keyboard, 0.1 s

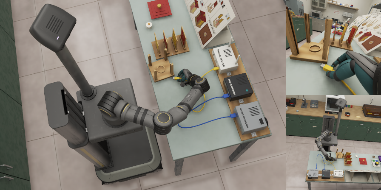R 68 1693 749, -54 84 2, 2 -1 100, 3, tips 14 28 104, 13 51 105, 5 37 57. Base. Camera 1705, -7 93 36, 100 8 0

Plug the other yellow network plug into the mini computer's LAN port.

> r2 x3 middle 0 0 -1
